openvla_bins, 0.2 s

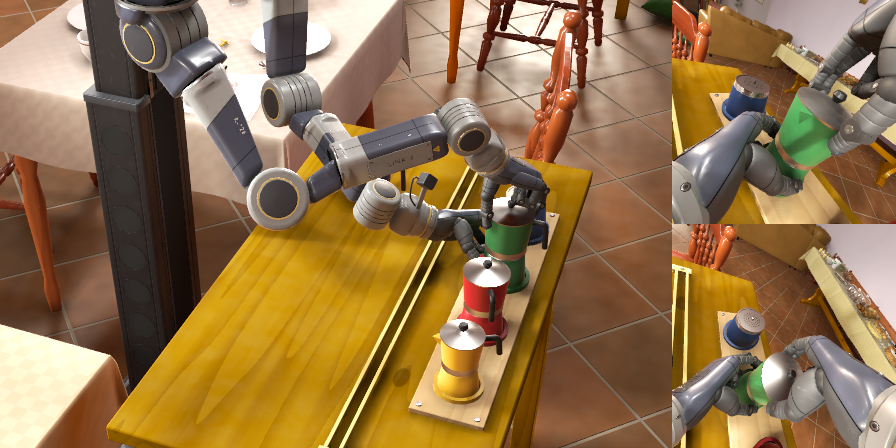R 288 -16 1756, 1 82 58, 89 -27 37, 72, tips 14 6 124, 24 93 126, 6 93 125, -10 43 56, -22 42 51. L 287 59 1818, 66 73 -19, -66 44 -61, 65, tips 14 -4 125, 24 -84 125, 6 -85 125, -9 -40 63, -21 -39 57. Base. Camera 1159, 0 -81 -59

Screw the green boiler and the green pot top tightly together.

128 127 129 129 190 172 153 129 128 128 127 128 128 128 128 128 128 128 128 128 128 128 128 128 128 128 128 128 134 128 127 127 128 130 128 129 129 128 128 128 127 128 128 127 128 128 128
